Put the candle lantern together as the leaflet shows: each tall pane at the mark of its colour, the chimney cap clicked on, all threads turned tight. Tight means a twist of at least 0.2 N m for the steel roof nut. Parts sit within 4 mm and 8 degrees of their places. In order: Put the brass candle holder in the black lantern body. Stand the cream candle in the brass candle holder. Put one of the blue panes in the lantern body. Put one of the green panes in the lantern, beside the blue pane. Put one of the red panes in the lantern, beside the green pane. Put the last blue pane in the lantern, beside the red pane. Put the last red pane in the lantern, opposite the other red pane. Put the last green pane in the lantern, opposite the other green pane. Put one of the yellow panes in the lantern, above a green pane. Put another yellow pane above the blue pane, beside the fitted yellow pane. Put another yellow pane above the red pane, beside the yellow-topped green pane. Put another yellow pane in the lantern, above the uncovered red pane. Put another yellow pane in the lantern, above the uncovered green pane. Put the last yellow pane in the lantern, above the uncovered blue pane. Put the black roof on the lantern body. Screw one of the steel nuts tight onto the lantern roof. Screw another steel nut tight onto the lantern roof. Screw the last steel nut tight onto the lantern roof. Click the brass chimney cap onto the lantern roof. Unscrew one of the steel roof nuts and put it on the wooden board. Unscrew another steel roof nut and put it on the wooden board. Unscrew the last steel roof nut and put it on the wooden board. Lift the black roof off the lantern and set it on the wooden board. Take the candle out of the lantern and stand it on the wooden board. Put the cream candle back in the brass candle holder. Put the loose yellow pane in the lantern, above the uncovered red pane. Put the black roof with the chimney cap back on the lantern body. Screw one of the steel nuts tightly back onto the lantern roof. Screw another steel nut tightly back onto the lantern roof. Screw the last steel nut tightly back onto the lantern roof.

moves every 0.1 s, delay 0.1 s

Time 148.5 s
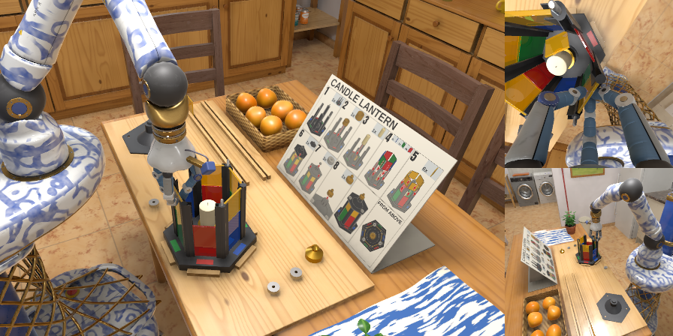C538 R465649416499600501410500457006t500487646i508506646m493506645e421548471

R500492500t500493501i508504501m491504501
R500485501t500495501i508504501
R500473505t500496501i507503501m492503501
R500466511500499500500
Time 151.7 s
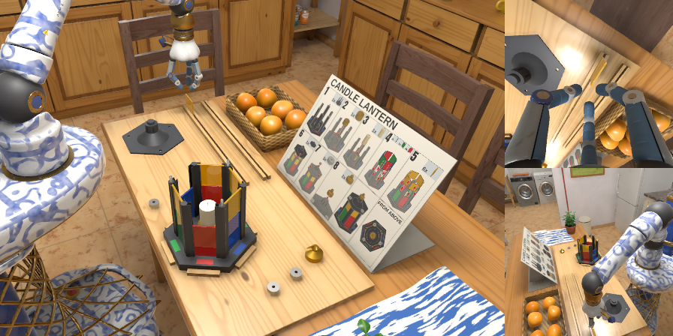C538 R451660563500600499590501543026t500479646i518510647m482511646e401559513

R501508504
R501502501
R500500500501500500500
hold
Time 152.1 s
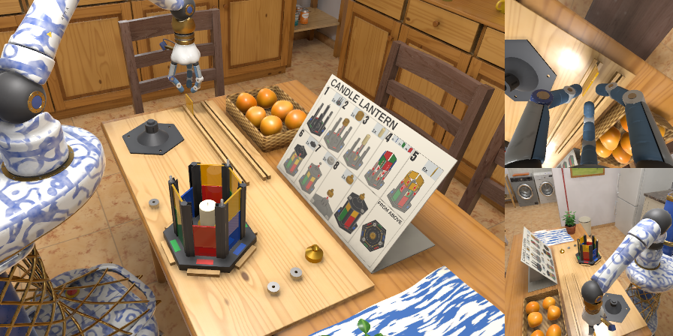C538 R451663566500600499589500545026t500479646i518510647m482511646e402563515

hold
R502505500t500502500i498499500m501499500
R502511500t500504500i496498500m503498500
R503519501i496498500
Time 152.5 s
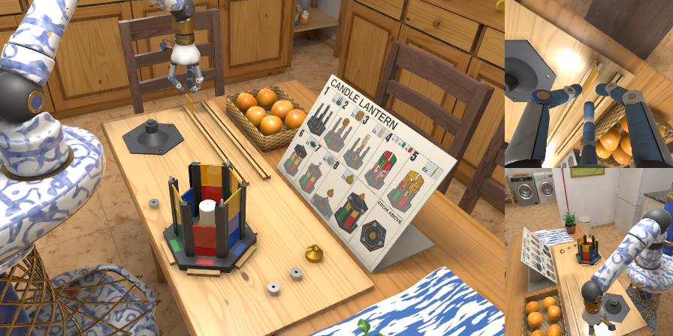C538 R451664566500600500589500545025t500480646i518510646m482511646e402563516

R503524501t500504500i496498500m503498500
R502520501t500504500i496498500m504498500
R500514500t500504500i496498500m504498500
Rt500504500i496498500m504498500
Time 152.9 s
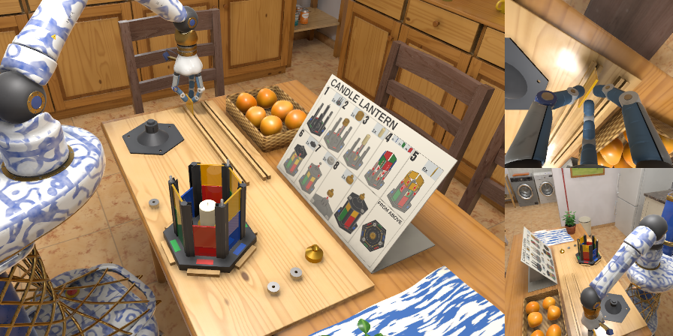C538 R452673567500600500589501545016t500485646i513508647m486508646e405567518

R500502499t500504500i495497500m504497500
Rt500504500m504497500
Rt500499500i499499500m504497500
Rm504497500
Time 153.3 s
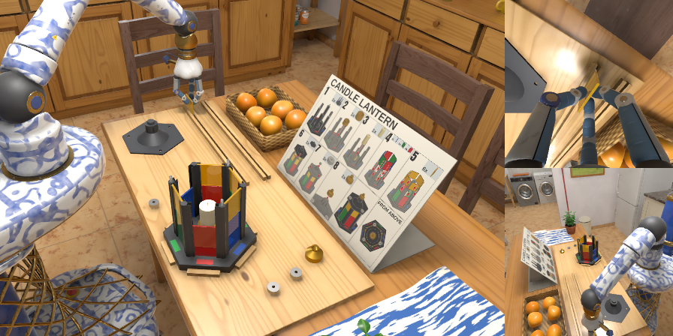C538 R452675567500600500589500545007t500488647i509506647m490506647e405568519

Rm505497499
Rt500501499i498499499m502499499
Rt500512494i485491490m513492490
Rt500523487i473484479m525485479
